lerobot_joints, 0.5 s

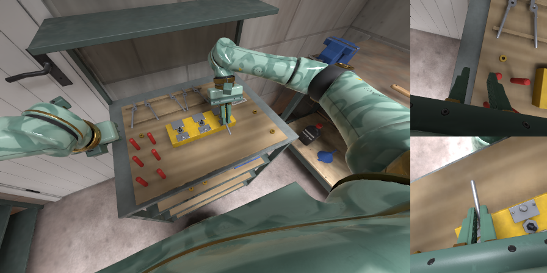R joints 82 42 -76 93 151 -136 -68, 442 -219 89, -44 5 -90, 12 99 -1, 7. L joints 107 45 -106 131 84 -95 124, 474 168 120, 50 3 -87, 5 -100 0, 30. Torso joints 280. Base. Camera 156 -26 483, 52 -20 -83, -36 -93 0
{"right_j1.pos": 82.2, "right_j2.pos": 41.7, "right_j3.pos": -75.9, "right_j4.pos": 92.8, "right_j5.pos": 150.7, "right_j6.pos": -136.5, "right_j7.pos": -68.4, "right_grip.pos": 6, "left_j1.pos": 107.1, "left_j2.pos": 44.7, "left_j3.pos": -106.3, "left_j4.pos": 131.3, "left_j5.pos": 84.4, "left_j6.pos": -95.0, "left_j7.pos": 123.7, "left_grip.pos": 27, "t1.pos": 280.3, "forward.pos": 0.0, "left.pos": 0.0, "turn_left.pos": 0.0}

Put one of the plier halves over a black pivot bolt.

{"right_j1.pos": 79.0, "right_j2.pos": 41.0, "right_j3.pos": -75.0, "right_j4.pos": 91.7, "right_j5.pos": 146.6, "right_j6.pos": -135.5, "right_j7.pos": -70.2, "right_grip.pos": 0, "left_j1.pos": 107.1, "left_j2.pos": 44.7, "left_j3.pos": -106.3, "left_j4.pos": 131.3, "left_j5.pos": 84.4, "left_j6.pos": -95.0, "left_j7.pos": 123.7, "left_grip.pos": 27, "t1.pos": 280.3, "forward.pos": 0.0, "left.pos": 0.0, "turn_left.pos": 0.0}
